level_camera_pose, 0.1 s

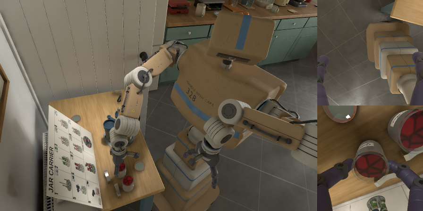R -90 892 477, 0 100 0, -17 0 -99, 47, tips 0 -32 146, 0 32 146. L 222 682 369, 0 100 0, -62 0 79, 126, tips 0 75 146, 0 -74 147. Base. Camera 955, 7 70 71, 99 -10 0
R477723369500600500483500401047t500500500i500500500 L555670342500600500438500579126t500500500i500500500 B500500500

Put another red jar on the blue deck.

R477716370500600500483500401031t500518495i500474492
